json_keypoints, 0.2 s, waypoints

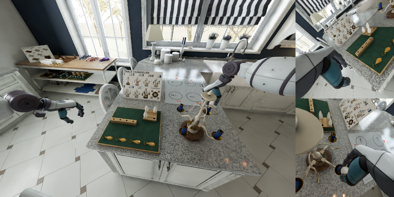R 734 -311 230, -29 -32 -90, 59 69 -43, 26, tips 22 35 153, 31 81 154, 6 83 154. L 428 559 199, 0 0 -100, -97 26 0, 40, tips 22 -28 153, 30 -89 155, 6 -88 155. Base. Head 13 40. Camera 128 19 697, 75 17 -64, 22 -98 0
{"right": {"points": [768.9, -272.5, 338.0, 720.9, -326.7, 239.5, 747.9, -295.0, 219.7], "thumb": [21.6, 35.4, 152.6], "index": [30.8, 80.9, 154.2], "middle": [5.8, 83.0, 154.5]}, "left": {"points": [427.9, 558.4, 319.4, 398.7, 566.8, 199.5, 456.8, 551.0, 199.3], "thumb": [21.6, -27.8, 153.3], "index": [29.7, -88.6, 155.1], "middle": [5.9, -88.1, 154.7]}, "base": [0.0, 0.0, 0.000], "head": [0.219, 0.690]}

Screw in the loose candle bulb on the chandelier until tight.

{"right": {"points": [783.3, -291.4, 336.2, 723.2, -316.7, 234.2, 749.3, -305.8, 220.9], "thumb": [24.0, 58.6, 144.6], "index": [29.1, 66.0, 149.2], "middle": [5.8, 73.3, 150.5]}, "left": {"points": [427.3, 558.1, 318.2, 397.9, 566.1, 198.4, 455.5, 550.5, 198.1], "thumb": [21.8, -28.1, 153.3], "index": [29.7, -88.7, 155.1], "middle": [5.9, -88.1, 154.6]}, "base": [0.1, -0.2, 0.000], "head": [0.217, 0.690]}
